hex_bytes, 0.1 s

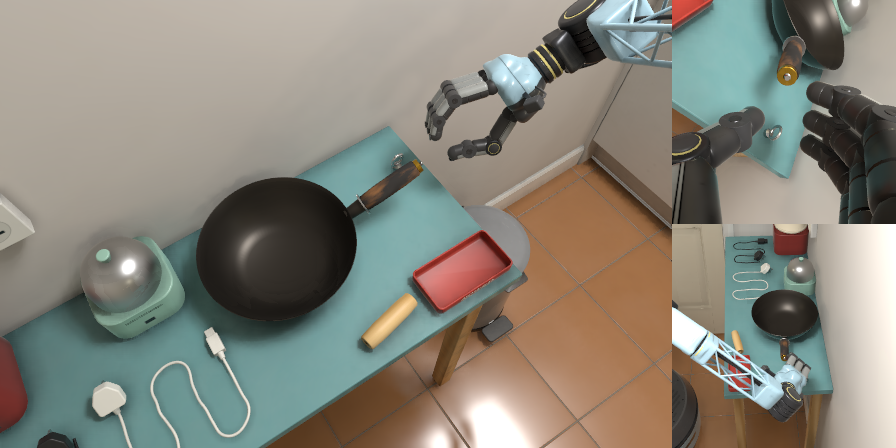R 142 757 604, -79 52 -32, -61 -69 39, 37, tips 0 -31 176, 30 29 178, 0 29 178, -30 29 178. Base. Camera 894, -6 86 50, 100 7 0

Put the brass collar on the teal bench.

83D7F17EE794889772C18800800800800800800800800800800800800800800800
